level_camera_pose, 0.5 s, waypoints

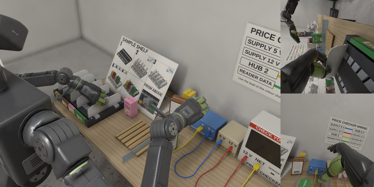R 175 625 718, 19 73 66, 75 -54 38, 96, tips 15 -12 123, 21 106 124, 4 106 125, -13 107 122, -28 104 102. L -175 796 982, 59 68 44, -61 1 79, 2, tips 15 -38 124, 24 -55 125, 6 -54 125, -10 -42 56, -22 -42 51. Base. Camera 887, 0 61 80, 100 0 0
R544656429519573566575446538096t500500500i500500500m500500500r500500500l500500500 L456699495559568544439501579002t500500500i500500500m500500500r500500500l500500500 B500500500

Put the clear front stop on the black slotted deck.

L458689494558569543439501579013t500505500i500493500m500493500r500502506l501502505
